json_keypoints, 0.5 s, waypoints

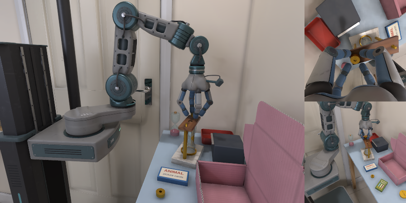R 501 70 176, 0 0 -100, -100 -8 0, 40, tips 0 -29 158, 29 0 158, 0 30 158, -30 0 157. Base. Camera 388 -638 406, -8 96 -26, 100 8 0
{"arm": {"points": [501.1, 70.4, 296.0, 530.6, 72.7, 175.9, 470.9, 68.2, 176.0], "thumb": [0.0, -29.0, 157.8], "index": [29.4, 0.0, 157.5], "middle": [0.0, 29.8, 157.7], "ring": [-29.6, 0.0, 157.2]}, "base": [0.0, 0.0, 0.000]}

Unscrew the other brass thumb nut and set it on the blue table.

{"arm": {"points": [501.3, 70.5, 294.4, 524.8, 72.3, 174.4, 477.6, 68.7, 174.4], "thumb": [0.0, -23.1, 157.8], "index": [24.4, 0.0, 157.5], "middle": [0.0, 23.8, 157.7], "ring": [-25.6, 0.0, 157.2]}}
